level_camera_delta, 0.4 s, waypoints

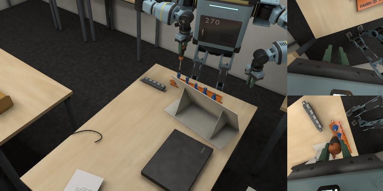R 247 873 1340, 0 100 0, 75 0 67, 33. L 674 1032 1195, 0 100 0, -39 -1 92, 21. Base. Camera 1898, 0 69 73, 100 0 0

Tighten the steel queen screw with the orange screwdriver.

R520499486500393500467 L500501500500500500500 B500500500
